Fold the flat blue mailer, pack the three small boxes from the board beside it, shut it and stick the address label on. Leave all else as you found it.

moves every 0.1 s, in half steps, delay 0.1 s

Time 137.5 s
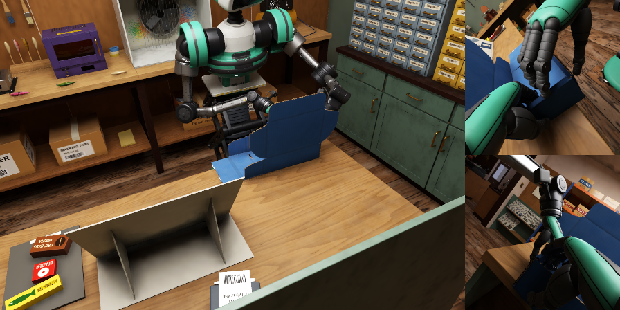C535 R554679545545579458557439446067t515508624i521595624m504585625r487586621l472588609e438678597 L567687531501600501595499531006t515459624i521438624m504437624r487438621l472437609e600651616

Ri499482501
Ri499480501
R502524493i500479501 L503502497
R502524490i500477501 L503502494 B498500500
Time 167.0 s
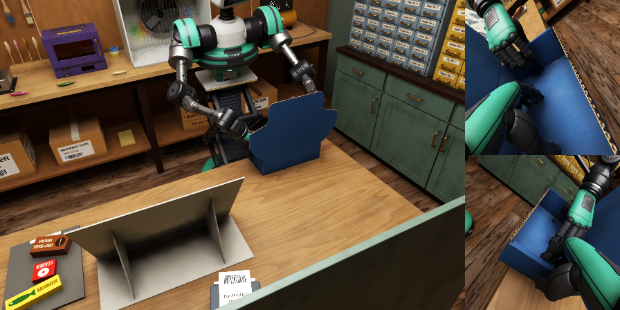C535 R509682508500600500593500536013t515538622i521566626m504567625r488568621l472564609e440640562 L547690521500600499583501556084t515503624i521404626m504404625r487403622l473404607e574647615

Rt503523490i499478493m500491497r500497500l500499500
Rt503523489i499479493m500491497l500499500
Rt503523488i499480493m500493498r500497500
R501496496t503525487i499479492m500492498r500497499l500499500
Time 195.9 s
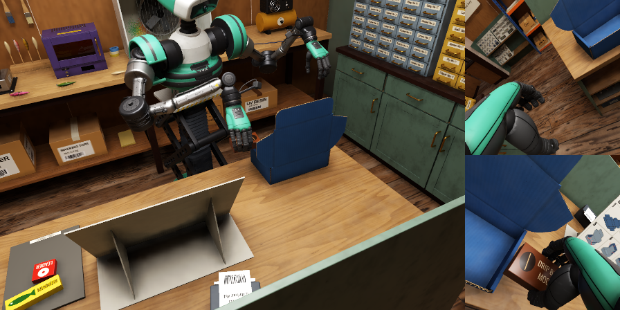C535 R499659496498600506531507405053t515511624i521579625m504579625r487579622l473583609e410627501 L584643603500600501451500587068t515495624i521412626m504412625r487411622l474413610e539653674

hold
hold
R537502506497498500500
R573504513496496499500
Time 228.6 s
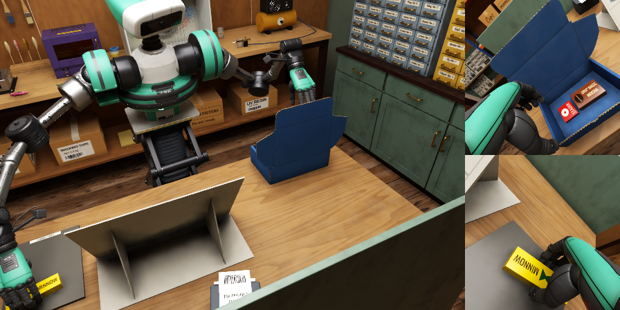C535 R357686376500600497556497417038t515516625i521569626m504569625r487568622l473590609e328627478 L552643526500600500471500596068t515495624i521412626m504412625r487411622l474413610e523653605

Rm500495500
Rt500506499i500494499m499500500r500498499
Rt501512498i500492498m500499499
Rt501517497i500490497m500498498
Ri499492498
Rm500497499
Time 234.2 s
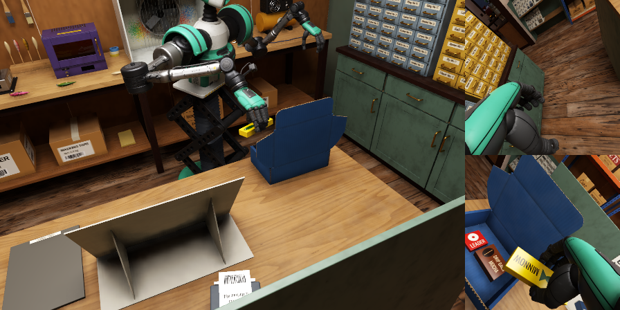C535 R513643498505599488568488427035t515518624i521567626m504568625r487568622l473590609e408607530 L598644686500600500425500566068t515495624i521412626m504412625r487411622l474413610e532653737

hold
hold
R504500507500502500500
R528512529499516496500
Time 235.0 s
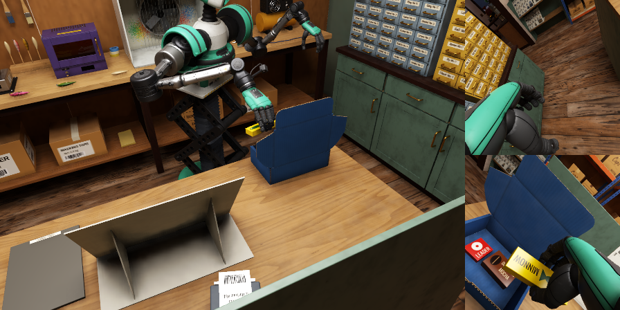C535 R523649505506599489553487416035t515518624i521567626m504568625r487568622l473590609e425618525 L598643685500600500425500566068t515495624i521412626m504412625r487411622l474413610e532652737

R572560500511522509500
R558562497510518507500
R543566495506512506500
R523570492501506501500e525520506
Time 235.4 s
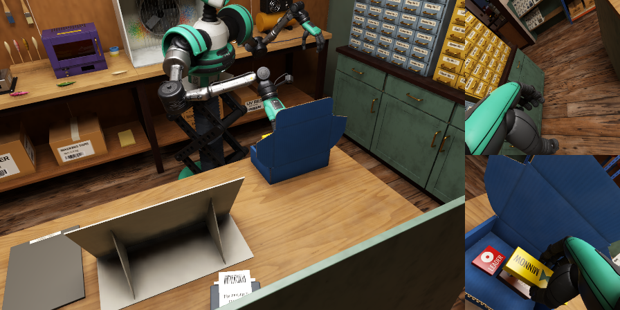C535 R537662505499600496540497408035t515518624i521567626m504568625r487568622l473590609e443628526 L598643685500600501425500566068t515495624i521412626m504412625r487411622l474413610e532652737

R509572492500502500500
R500560492
R499548496
R499538499
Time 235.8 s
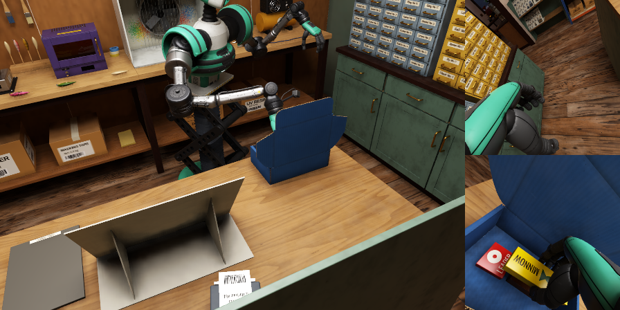C535 R539674504498600497538498408035t515518624i521567626m504568625r487568622l473590609e444630527 L598643685500600500425500566068t515495624i521412626m504412625r487411622l474413610e532653737

R499532501
R500518500
hold
hold
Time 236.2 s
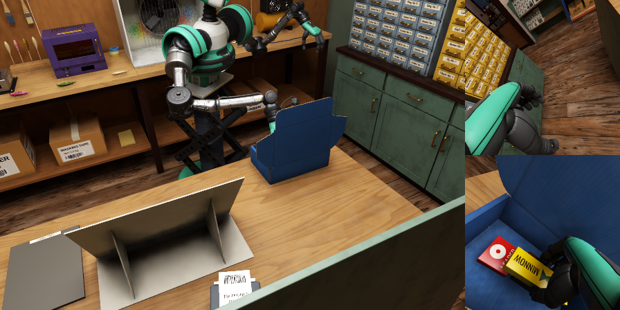C535 R539681503499600496538497408035t515518624i521567626m504568625r487568622l473590609e444632528 L598643685500600500425500566068t515495624i521412626m504412625r487411622l474413610e532652737

Rt501511498i500493498m500498499
Rt500504500i500498500m500499500r500499500
Rt500499500i500501500m500501500r500501500
Rt500499500i500502500m500502500r500502500l500501499
Rt500499500i500502500m500502500r500502500l500502499
Rt500498500i500503500m500503500r500503500l500503499
Rt500495500i500508500m500507500r500506500l500506498
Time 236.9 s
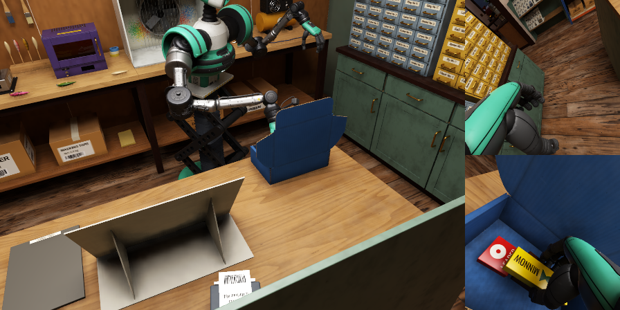C535 R539681503499600496538497408040t515515624i521569626m504571625r487570622l473589609e444632528 L598643686500600500425500566068t515495624i521412626m504412625r487411622l474413610e532652737

Rt500493500i500515500m500510500r500509500l500505498
Rt500496500i500515499r500510500l500505498
Rt501500500i500512499m500505500l500502499
Rt500503500i500502500
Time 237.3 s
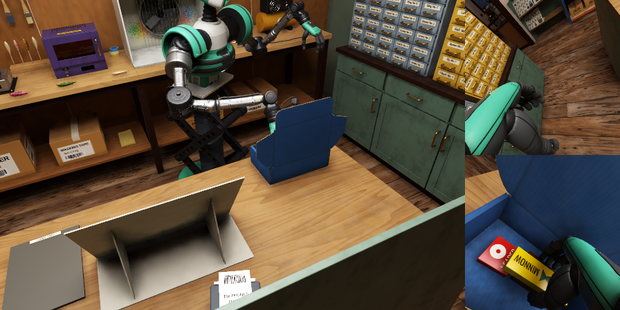C535 R539681503499600496538497408058t514509624i521584625m504580625r487580622l473596607e444632528 L598643685500600500425500566068t515495624i521412626m504412625r487411622l474413610e532653737

Ri500496500l500498501
R500496500l500497501
R500472500i500497500l500496502
R499444501l500496502
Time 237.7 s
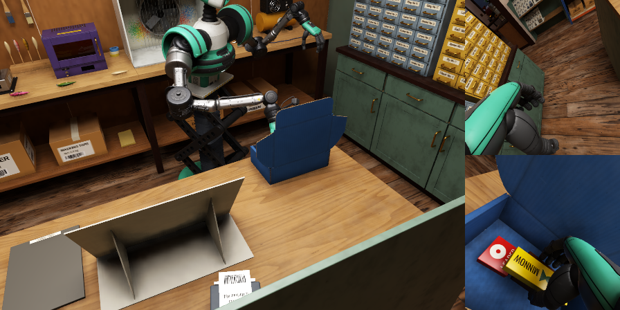C535 R539680503499600497538497408055t515512624i521582625m504581625r487582622l473593608e444632528 L598643685500600500425500566068t515495624i521412626m504412625r487411622l474413610e532652737

R497414506l500496501
R488398511499498499500l500498501
R460400511494488497500l499499500e452456488
R431414506490480493500l500496500e408448491
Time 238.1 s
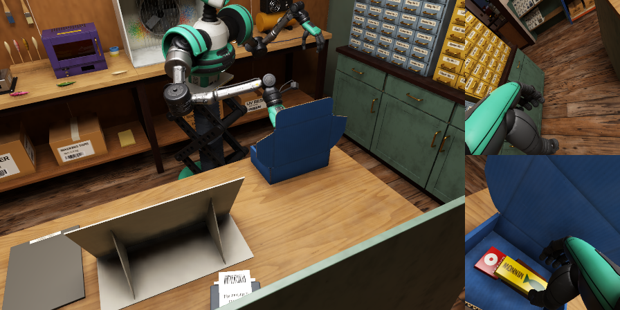C535 R536660505500600494541495409054t515512624i521582625m504581625r487582622l473588610e440626525 L598643685500600500425500566068t515495624i521412626m504412625r487411622l474413610e532652737

R411422503487474490500l500498500e377438502
R411432503487472490500l500500499e375432515
R443456502492482494500e416448514
R479484501
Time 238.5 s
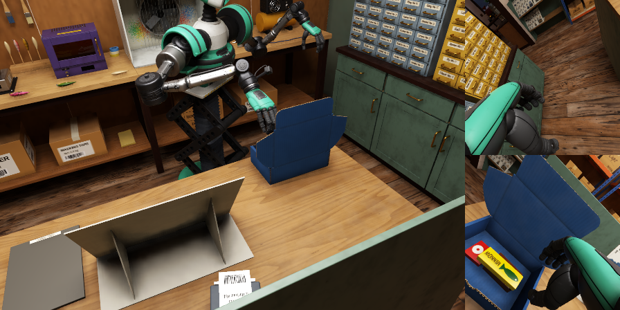C535 R520647505508599486554484418054t515512624i521582625m504581625r487582622l474582611e421616526 L598643685500600500425500566068t515495624i521412626m504412625r487411622l474413610e532652737

R500498500501498501500
hold
hold
hold
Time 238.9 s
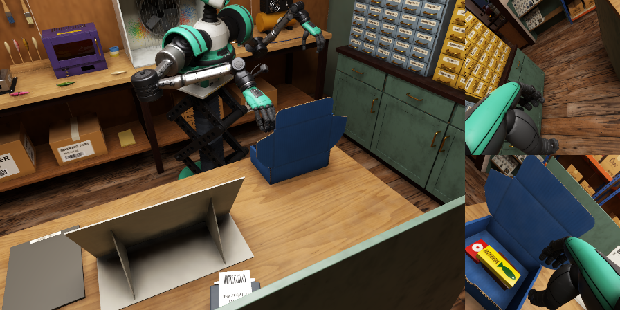C535 R520647505508599487556485418054t515512624i521582625m504581625r487582622l474581611e417613527 L598643685500600500425500566068t515495624i521412626m504412625r487411622l474413610e532653737

hold
R500500503
R500498503
hold
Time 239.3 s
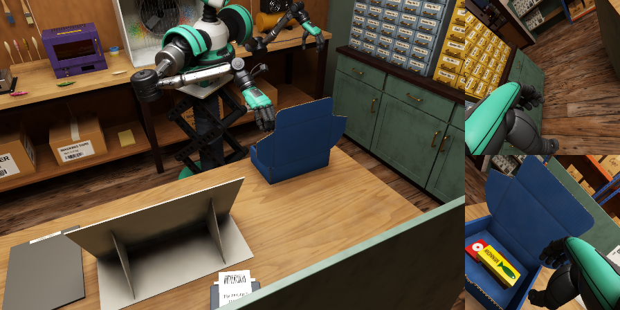C535 R520646506508599487556485418054t515512624i521582625m504581625r487582622l474581611e417613527 L598643685500600500425500566068t515495624i521412626m504412625r487411622l474413610e532653737

hold
hold
R500500500 B501501497
B503502488
B507504474
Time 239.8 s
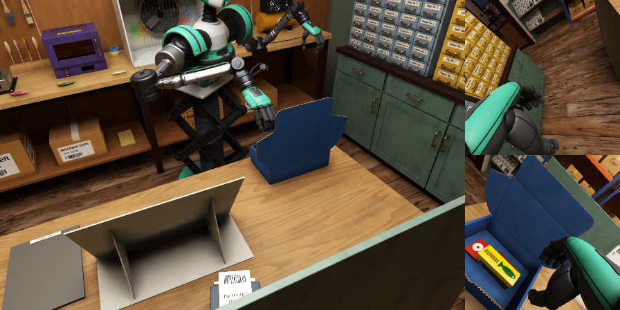C535 R519646505508599486555484418054t515512624i521582625m504581625r487582622l474581611e416613528 L598643685500600500425500567068t515495624i521412626m504412625r487411622l474413610e534653736

B511507460
B515509448
B518510438
B520511430
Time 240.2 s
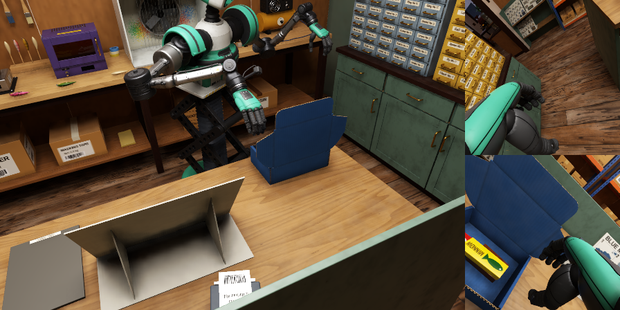C535 R509646500506599486546484413054t515512624i521582625m504581625r487582622l474581611e409613532 L606643670500600500433500574068t515495624i521412626m504412625r487411622l474413610e546653728

B521512424
B522512422
B522512422
B522511425
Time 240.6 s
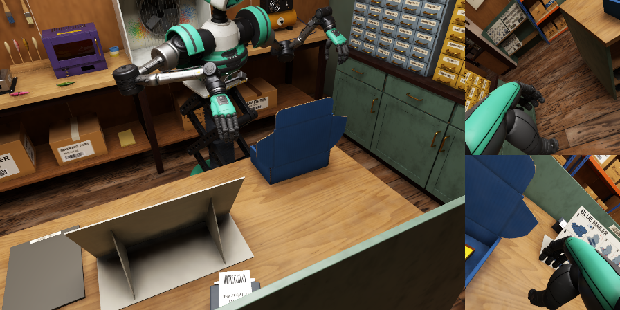C535 R483646491503599485524484404054t515512624i521582625m504581625r487582622l474581611e392613548 L618643633500600500452500588068t515495624i521412626m504412625r487411622l474413610e576653701

B520510431
B517509439
B514508450
B511507462
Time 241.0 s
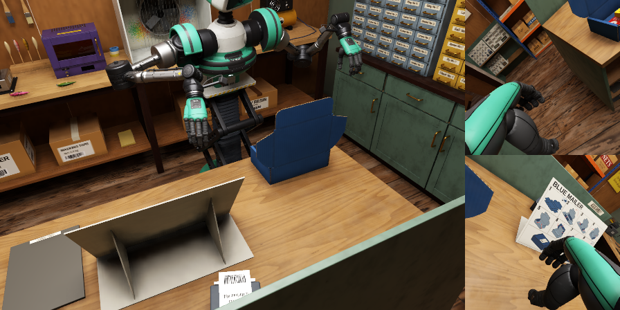C535 R461646488500599485505485401054t515512624i521582625m504581625r487582622l474581611e383613561 L621643602500600501470499595068t515495624i521412626m504412625r487411622l474413610e592653678

B506504477
B502502490
hold
hold
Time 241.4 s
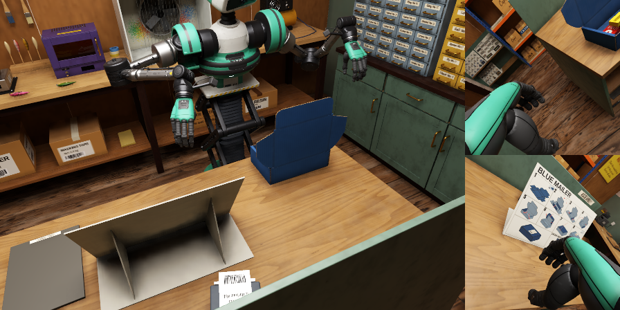C535 R454646489499599485500485401054t515512624i521582625m504581625r487582622l474581611e381613565 L621643593500600501476499597068t515495624i521412626m504412625r487411622l474413610e595653673

hold
hold
hold
L499496493499502499500
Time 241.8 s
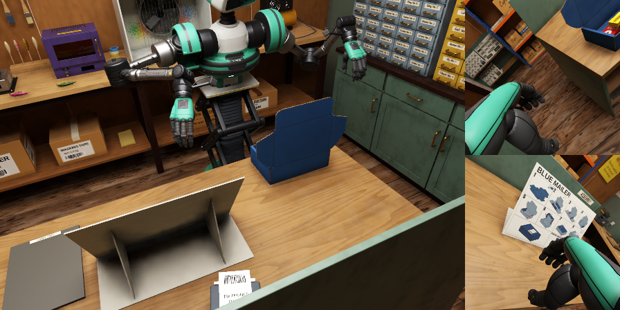C535 R454646489499599485500485401054t515512624i521582625m504581625r487582622l474581611e381613565 L621643593500600500476500597068t515495624i521412626m504412625r487411622l474413610e595653673

L492492477496504499500
L484486454492508500500
L477480433487512498500
L469474416483516497500
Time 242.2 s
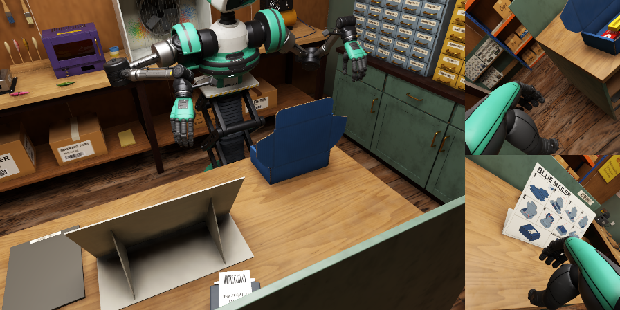C535 R454646489499599484500484401054t515512624i521582625m504581625r487582622l474581611e382613565 L618641586501600497480503598068t515495624i521412626m504412625r487411622l474413610e598650670

L461468405480518497500
L454464400479518498500
L449464401479518498500e530464460
L448466406479516498500e530458465
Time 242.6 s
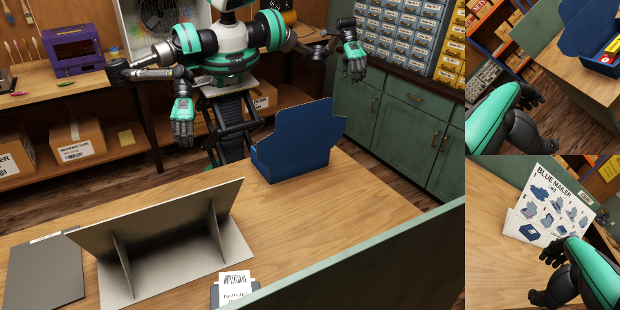C535 R454646489499599484500484401054t515512624i521582625m504581625r487582622l474581611e382613565 L610635566502599484492516598068t515495624i521412626m504412625r487411622l474413610e605643661

L451472414480514500500e527456471
L456478426483512500500e523456475
L466482439484510501500e520456483
L474486450487506501500e516460490
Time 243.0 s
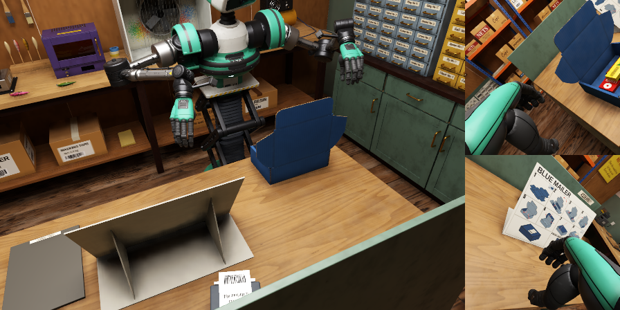C535 R454646489499599484500484401054t515512624i521582625m504581625r487582622l474581611e382613565 L601630549501596473501527596068t515495624i521412626m504412625r487411622l474413610e610633656

L482492461489504503500e513466496
L489492472490502501500e510470499
L493498481e507478502
L497496489496500501500e504486501
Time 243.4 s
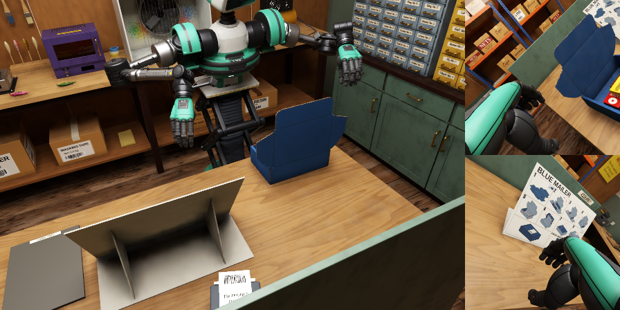C535 R454646489499599485500485401054t515512624i521582625m504581625r487582622l474581611e382613564 L598629542499595468504532595068t515495624i521412626m504412625r487411622l474413610e612628655

Le501494501
hold
L500500500
hold
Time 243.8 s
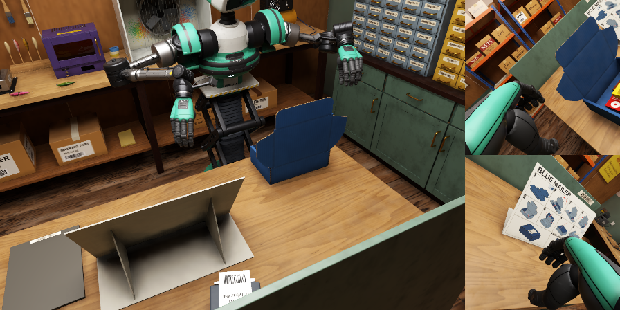C535 R454646489499599485500485401054t515512624i521582625m504581625r487582622l474581611e382613565 L598628540499594466503534594068t515495624i521412626m504412625r487411622l474413610e613627655

hold
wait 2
L497498500
hold
hold
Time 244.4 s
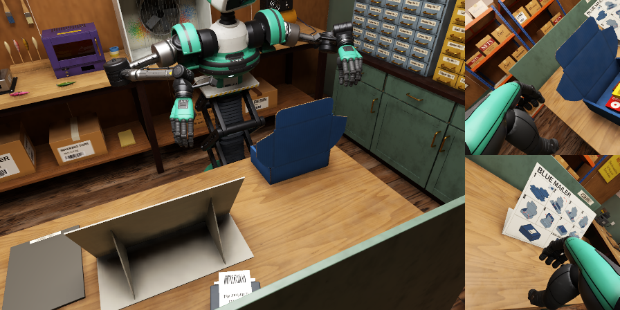C535 R454646489499599485500485401054t515512624i521582625m504581625r487582622l474581611e382613565 L598628540499594466503534594068t515495624i521412626m504412625r487411622l474413610e613627655

hold
hold
R510496502500492500500
R525492503503480500500
R542484504504464499500e510516490
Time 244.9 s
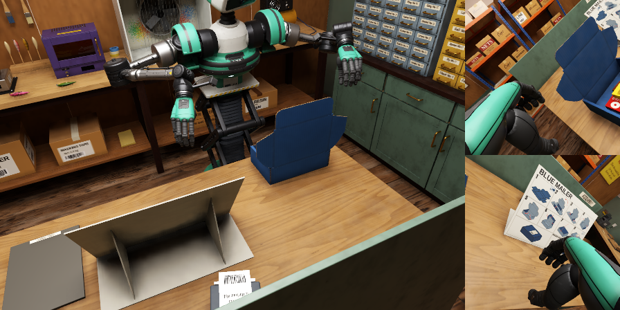C535 R457646489500599485506485401054t515512624i521582625m504581625r487582622l474581611e382613564 L597628540499594466503534594068t515495624i521412626m504412625r487411622l474413610e613627655

R558476505503452497500e513524488
R565468507500442494500e516530488
R566456505494436491500e514530489
R561450505486438488500e514532492 L500498500
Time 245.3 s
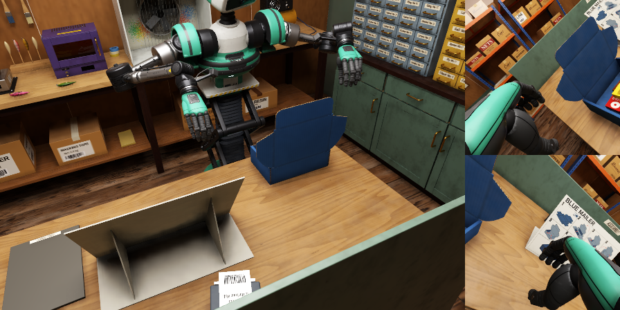C535 R470639491508599487544484411054t515512624i521582625m504581625r487582622l474581611e385619561 L598628540499594466503534594068t515495624i521412626m504412625r487411622l474413610e613627655

R549448502482446487500e511532495
R535450499480454486500e510530499
R521458496483466486500e507524502
R511472497487480490500e503516503
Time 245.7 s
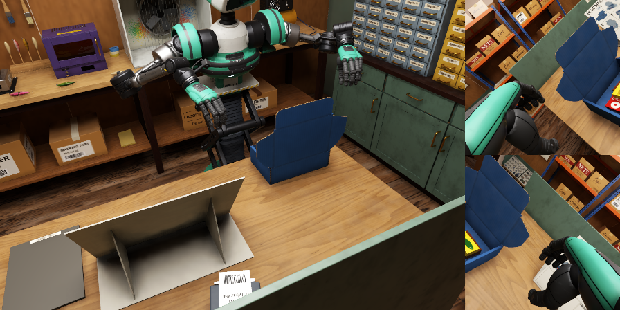C535 R478630490521596479567471432054t515512624i521582625m504581625r487582622l474581611e387624560 L598628540499594466503534594068t515495624i521412626m504412625r487411622l474413610e613627655

Re501508501
R501498501499498499500
R500498500
hold
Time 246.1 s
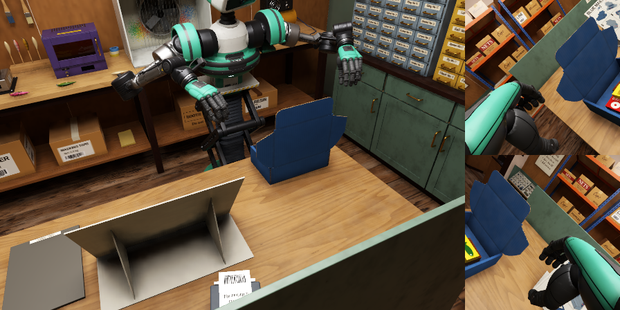C535 R479627490525594477570466437054t515512624i521582625m504581625r487582622l474581611e388626561 L598628540499594466503534594068t515495624i521412626m504412625r487411622l474413610e613627655

R500500500
hold
hold
R500500500
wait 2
R535520513497492497500t500504500i500496500m500496500r500496500l499506498 L464492480503494500500t500495500i500503500m500504500r500504500l499500499
R570542527496486496500t500509500i500490500m500491500r500490500l499500498 L426482458504486501500t500490500i500508500m500509500r500509500l499506499
R586554531496482493500t500512500i500488500m500488500r500488500l499497498 L405476445503484500500t500487500i500511500m500512500r500512500l499507499
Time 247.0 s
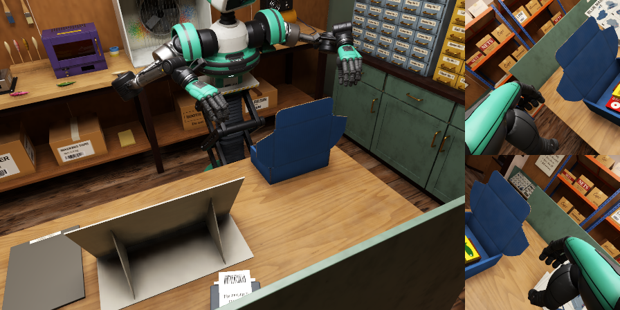C535 R481628491526594477570465438053t515513624i521581625m504580625r487581622l474582611e388627560 L595628539499594467502533594066t515494624i521413626m504412625r487412622l474414610e613628652

R586552531496482493500t500511500i500488500m500488500r500487500 L405476445504484499500t500488500i500511500m500512500r500512500l499506499
R587552533496482493500t500510500i500489500m500488500r500487500l499493499 L405476447506482500500t500494500m500507500r500507500l499503499
R588550534494482491500t500510500i500489500m500488500r500488500l500489500 L405476450506482500500t500497499i500503499m500501500r500505500l500506500
R586550534494482491500t500510500i500495500m500495500r500494499l500488500 L406478449503484500500t500501500i500503500m500501500l500501500
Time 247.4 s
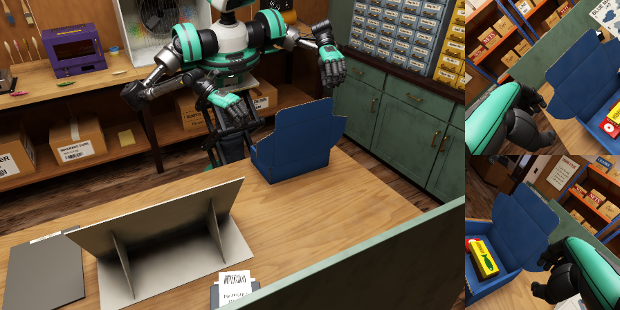C535 R502641498534591478577460450021t515528624i521564625m504564625r487563622l472575609e399639557 L574623526503596471488529595039t515480624i521426626m504427625r487426622l472422609e605631621

R584550533496484493500t500503500i500495500m500495500r500496499l500488500 L409476446503484500500t500497500i500504500m500504500r500503500l500504500
R586552531496484493500t500504500i500497500l500495500 L425470439503484500500m500504500
R587550533496482493500t501507498i500495499m500497499r500499500l500494500 L446460430503486500500t500495500m500501500
R587550533494482491500t500502500i500499500m500499500l500498500 L473454420501486501500t501489498i500506499m500502500
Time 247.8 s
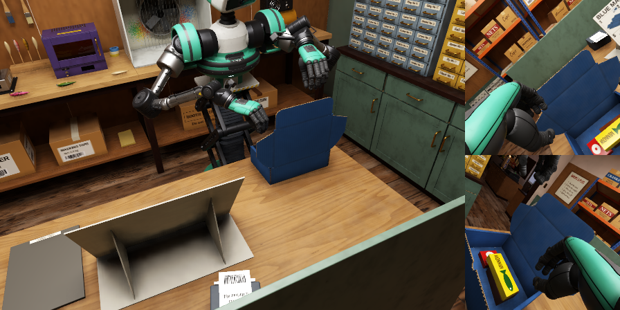C535 R518650504540589480580455460009t515534625i521558625m504558625r487558621l472563609e407646556 L558618516506596474479527594034t515478624i521430625m504429625r487429622l472427609e596627605

R580546531494484491500t501505498i500497499m500498499l500497500 L492456414500488500500t500499500i500501500m500501500
R551530521497490494500t501511496i499494498m500497499 L513474407499490499500i500499500
R518510507t500499500i500501500m500501500 L526496409499492499500
R500500500t499495502i500503501 L522506440497494500500
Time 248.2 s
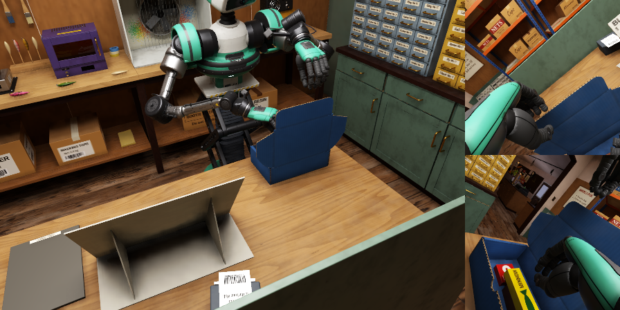C535 R534659510547587482581450470000t516543622i521554624m504555624r487557621l472560609e417653556 L556610496509597477469525592029t515475624i521431625m504431625r487430622l472427609e582615589

L510504476t500501500
hold
hold
hold
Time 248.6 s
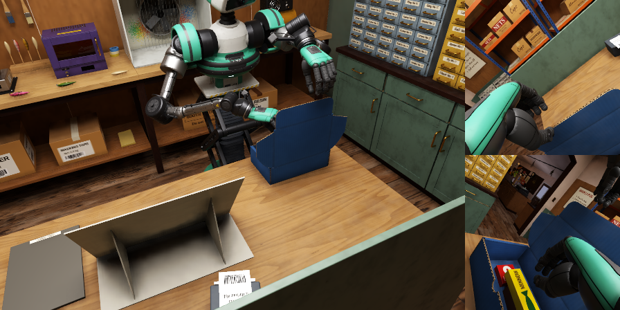C535 R534659510547586482581450470005t515537624i521557625m504557625r487557621l472560609e417653556 L558611490509597476468526591030t515476624i521431625m504431625r487430622l472427609e581615589

hold
hold
R499498499
hold
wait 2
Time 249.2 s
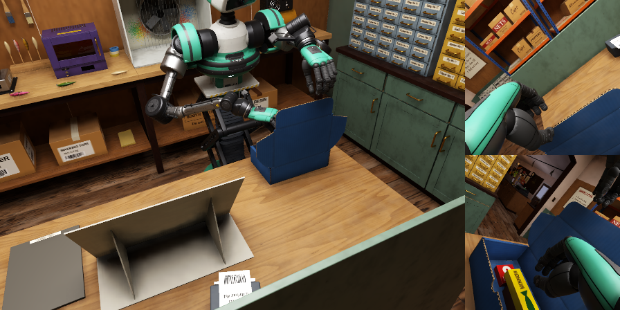C535 R534659510547586482581450470005t515537624i521557625m504557625r487557621l472560609e417653556 L558611491509596475468526591031t515476624i521431625m504431625r487430622l472427609e581615589

R513528488499500496500
R527554476497500491500
R530566474497498491500
R524558479496498493500
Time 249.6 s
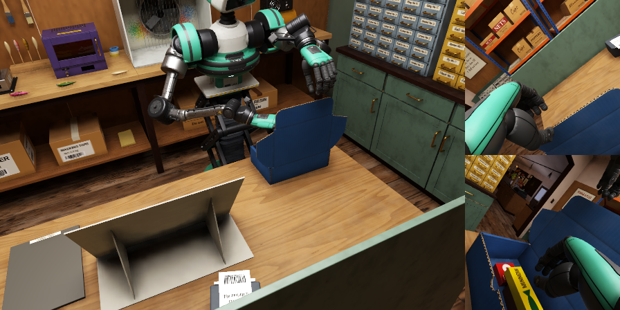C535 R537666507550585482579447471005t515537624i521557625m504557625r487557621l472559609e419655557 L558611491509596475468526591031t515476624i521431625m504431625r487430622l472427609e581615589

R513550488
R506540494
R500524497
hold
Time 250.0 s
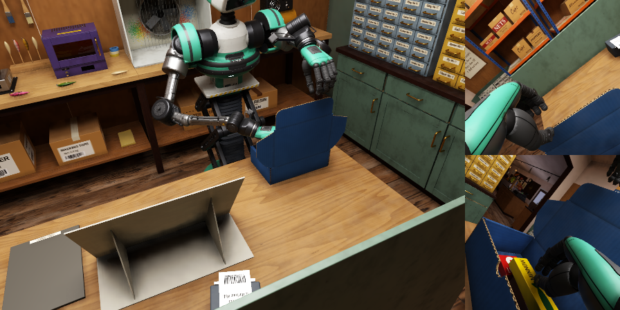C535 R540675504553583481578444472002t515540623i521557625m504557625r487557621l472559609e422657558 L558611491509596475468526591031t515476624i521431625m504431625r487430622l472427609e581615589

Rt500496501
Rt500494501
Rt500493502
R501510501t499492502
R501512501t499491503
R501514501
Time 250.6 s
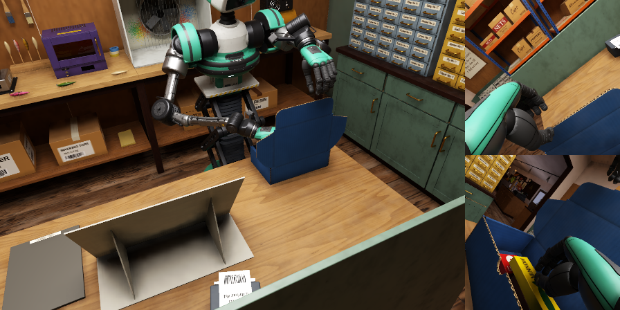C535 R540675504553583480578444472001t515541623i521557625m504557625r487557621l472559609e422657558 L558611491509596475468526591031t515476624i521431625m504431625r487430622l472427609e581615589

R501516501t499490503 L501500499
Rt499488503
Rt499487503
Rt499485503
Rt499484504
Rt499484504 L501504499
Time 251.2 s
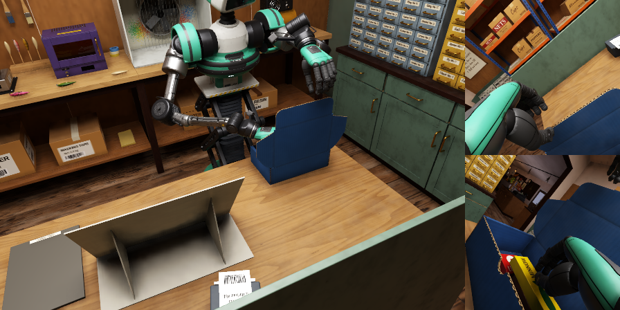C535 R540676504553582480578443472001t515541623i521557625m504557625r487557621l472559609e422657558 L558611491509596475468526591031t515476624i521431625m504431625r487430622l472427609e581615589

R500516500t499483504 L501526499e508508506
R500518500t499482504 L503552497501500501500
Rt499481504 L504566496
Rt499480504 L501564496
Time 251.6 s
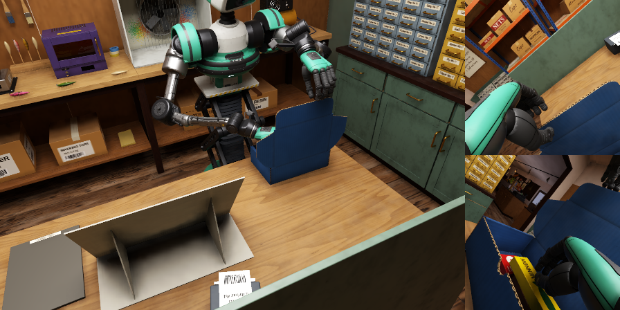C535 R540675504553582480577443472001t515541623i521557625m504557625r487557621l472559609e422657558 L559619491508597476468526591031t515476624i521431625m504431625r487430622l472427609e583620591

L501540496
Rt499479504 L500516497
Rt499478504
Rt499478504 Lt500498500i500502500m500502500r500503500l500503500
Rt499477504 Lt500496500i500504500m500504500r500505500l500505500
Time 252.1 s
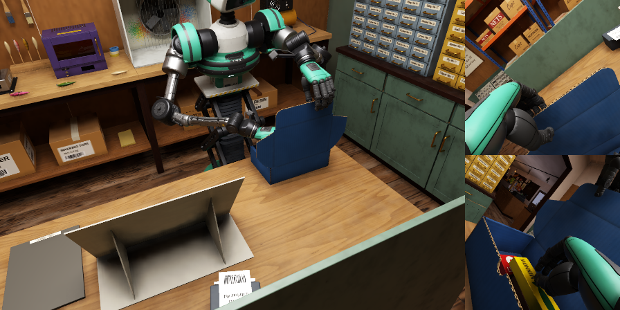C535 R540675504553582480577443472002t515540624i521557625m504557625r487557621l472559609e422657558 L559624491509597476468526591031t515476624i521431625m504431625r487430622l472427609e583623592

R499520501503500503500t499477504 Lt500496500i500504500m500504500r500505500l500505500
Rt499476503 Lt500496500i500504500m500504500r500505500l500505500
Lt500496500i500504500m500504500r500505500l500505500
Rt500475503 Li500504500m500504500r500505500l500505500
